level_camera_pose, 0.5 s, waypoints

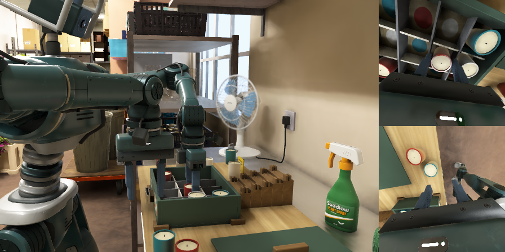R -89 243 631, 0 100 0, -96 0 -28, 50. L 11 328 891, 0 100 1, 27 1 -96, 50. Base. Camera 407, 0 16 99, 100 -1 0
R478561408500600500404500472050 L503582473500600501527501404050 B500500500

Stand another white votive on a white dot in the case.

R478561408500600500404500473050 L503577474500600501527501404050
